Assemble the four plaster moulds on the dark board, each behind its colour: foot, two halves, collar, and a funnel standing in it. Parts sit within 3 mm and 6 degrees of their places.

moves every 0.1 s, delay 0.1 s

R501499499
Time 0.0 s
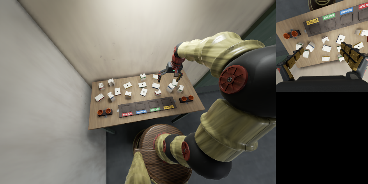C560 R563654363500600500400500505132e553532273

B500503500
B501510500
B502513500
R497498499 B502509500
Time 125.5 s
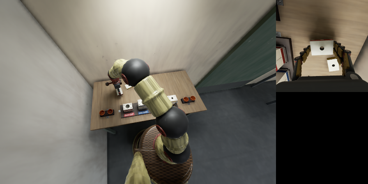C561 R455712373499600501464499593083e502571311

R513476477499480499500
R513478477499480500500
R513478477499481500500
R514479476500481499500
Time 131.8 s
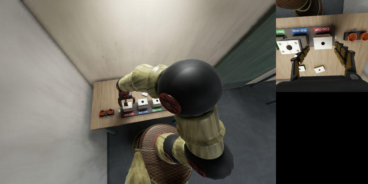C560 R482686331500600500401500486097e528541275

R532488534500511499500
R536494537500512500500
R538499538501513499500
R538503538501513499500
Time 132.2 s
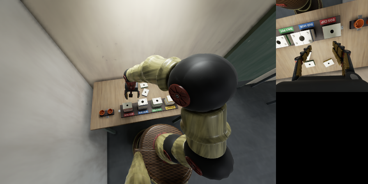C560 R494681344499600499400499500078e533540278

R537507538501513499500
R537513537501512499500
R535518535501512499500
R532526533501511499500
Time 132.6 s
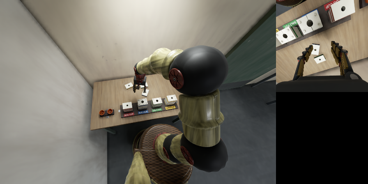C560 R509684360500600499402500519072e536543288

R529533529501510499500
R524541523501508499500
R518544517502506500500
R511543510502503500500
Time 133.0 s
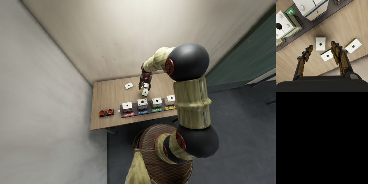C561 R522700373500600499406501534072e538554306

R506537504501502500500
R502526501
R501515500
R501506498
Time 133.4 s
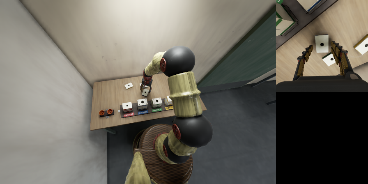C561 R524713375500600499407500537072e537560313

R501501498
R501499499501500500500
hold
hold
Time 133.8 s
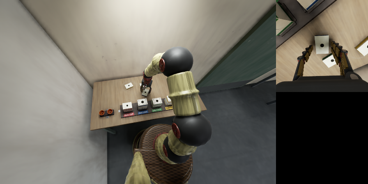C561 R524715375500600500407500537072e537561314

R500505499
R501513499501500500478
R501515498
R501512499
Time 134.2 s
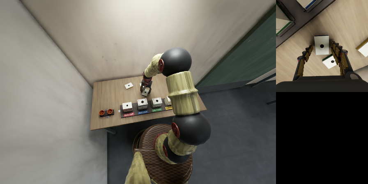C561 R524718375500600500407500537072e537563315

R501506499
R501501499
R501498499500500500500
hold
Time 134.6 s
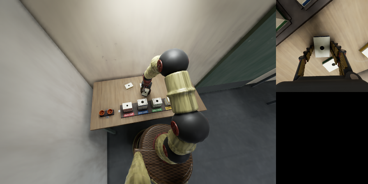C561 R524722375500600501407500537058e536565317

hold
hold
R499492499
R496485498500501500500
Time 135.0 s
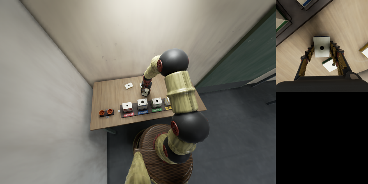C561 R524722375500600500407500537058e536565317

R488474495500505500500
R480467490500509500500
R473461486500512500500
R470460483499515500500
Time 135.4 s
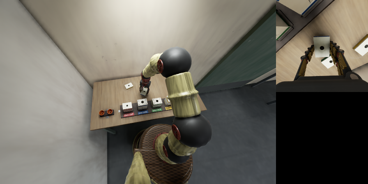C561 R519713373501600501410500543058e534560311

R470461481499517501500
R474463479500518501500
R480465477500519501500
R485466475499519500500
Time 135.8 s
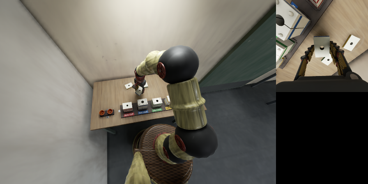C561 R506696365501600501425500566058e532548295

R490467473499518500500
R495468472499518500500
R502470471499519501500
R508473470499519501500
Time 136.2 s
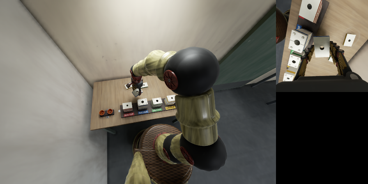C561 R502682354501600501445500584058e535541282

R514478468499518500500
R517483468500518500500
R520491470500517500500
R521500474499514500500
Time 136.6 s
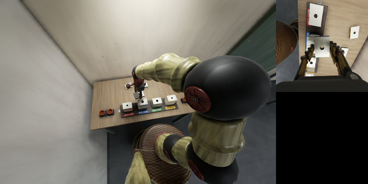C560 R506675343500600501466499594058e540536271

R517512480499510499500
R512519487499506499500
R507518493500503500500
R503512497
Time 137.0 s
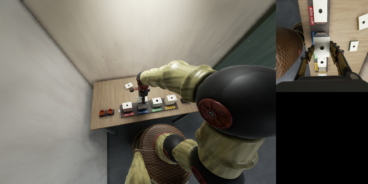C560 R513680335501600500482500598058e542537268

R502505497
R501500498500500500500
hold
hold
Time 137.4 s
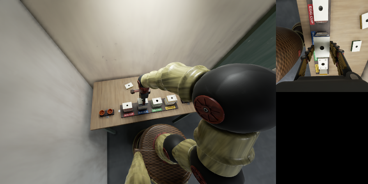C560 R513683334501600500483500599058e542537269

hold
hold
R502499499
R502501498
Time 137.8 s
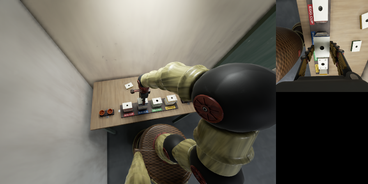C560 R513683334501600500483500599058e542537269

R501503498
R501504499
R501504500
R501503499
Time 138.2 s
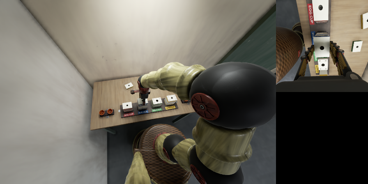C560 R514685334501600500483500599058e541537270

R501502498
R501502498
hold
hold
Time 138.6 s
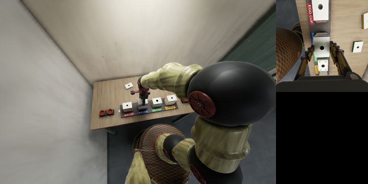C560 R513686334501600500483500599058e541538271

R501500499500500500513
hold
hold
hold
R501498499
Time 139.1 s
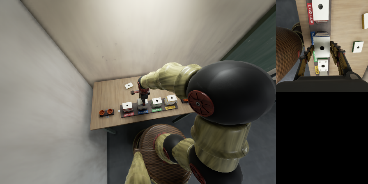C560 R513687334501600500483500599070e541538272

hold
hold
hold
R501492500
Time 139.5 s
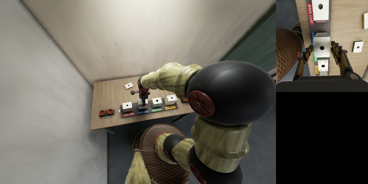C560 R514687334501600500483500599071e541538271

R501484501
R502475506
R503471512
R503476523
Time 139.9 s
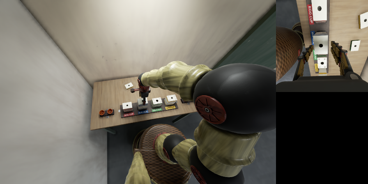C560 R514680336501600500483500599071e542537268

R504487533500499500500
R505501543
R506511549500499500500
R506519550500499500500
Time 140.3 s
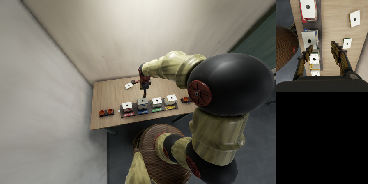C560 R515677352501600500482500598071e541537275

R506523548501499500500
R506526547502499500500
R506527546502498500500
R506529545
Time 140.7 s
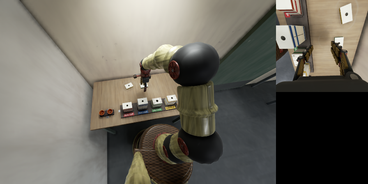C561 R518687372501600499480501598071e538546295

R505531544501499500500
R505534543
R505535540502499500500
R504535531
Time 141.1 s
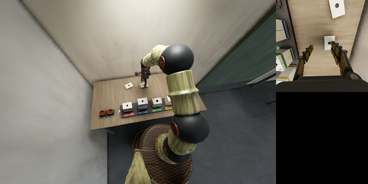C561 R520701391501600499479502598071e536558313

R503532521
R502524511
R501515504
R501506500
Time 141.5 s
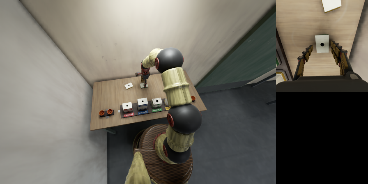C561 R521714398501600499478501598071e535570324

hold
hold
R500498499
hold
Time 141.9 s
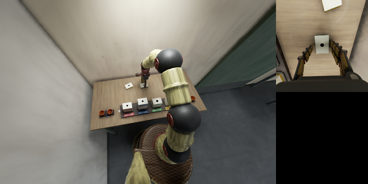C561 R521715399501600500478500598071e535571325

hold
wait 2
R500497500
hold
R501498499
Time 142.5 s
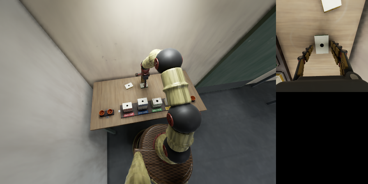C561 R520715399501600500478500598071e535571325

hold
R501503498500500501500
R501509499
R501514499499499501479
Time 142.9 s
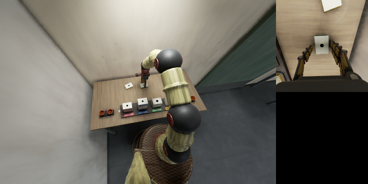C561 R521716399500600500478500598071e535571326

R501514499
R501510498500500500500
hold
hold
